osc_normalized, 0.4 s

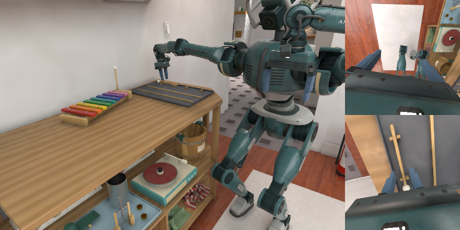R 52 -786 59, -3 18 -98, 98 20 1, 36. L 364 203 250, 0 0 -100, 0 -100 0, 110. Base. Camera 1038 483 476, -58 -71 -41, -76 65 -4

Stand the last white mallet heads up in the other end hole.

[-0.009, 0.014, -0.148, 0.014, 0.002, 0.000, 0.62, 0.000, 0.000, 0.000, 0.000, 0.000, 0.000, -1.00, 0.000, 0.000, 0.000]
